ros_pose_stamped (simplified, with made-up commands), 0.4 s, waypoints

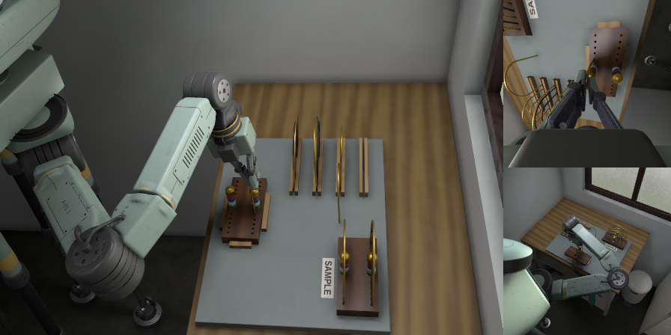R 575 171 137, 21 7 -97, -92 -31 -22, 3. Base. Camera 1046 -574 1126, -36 57 -74, 90 43 -10
pose: {position: {x: 0.5748, y: 0.1708, z: 0.1366}, orientation: {x: -0.807, y: 0.580, z: -0.065, w: 0.091}}
gripper: {position: 0.0026}
base: {forward: 0.0000, left: 0.0000, turn_left: 0.000}

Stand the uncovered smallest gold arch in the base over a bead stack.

pose: {position: {x: 0.5750, y: 0.1707, z: 0.1179}, orientation: {x: -0.807, y: 0.581, z: -0.064, w: 0.091}}
gripper: {position: 0.0000}
